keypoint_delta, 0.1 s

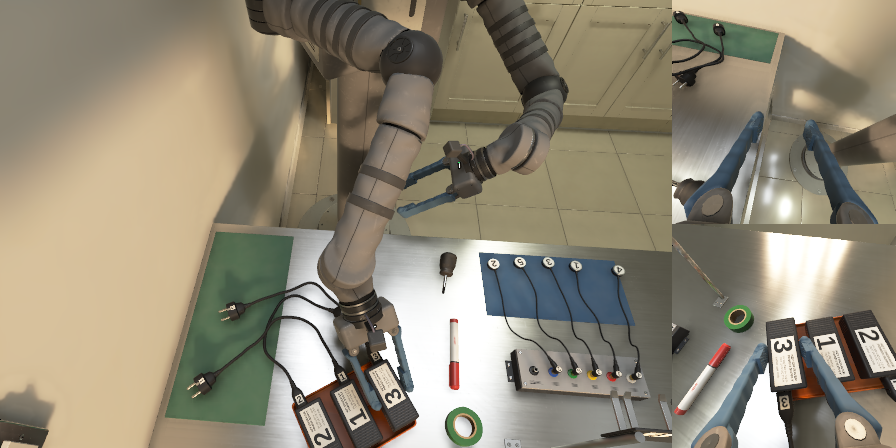R 92 761 144, 31 71 -63, -90 0 -44, 49. L 151 722 539, -77 64 4, 5 0 100, 64. Camera 814, 0 84 54, 100 0 0

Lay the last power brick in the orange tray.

R494513497491500496509500505 L500500500
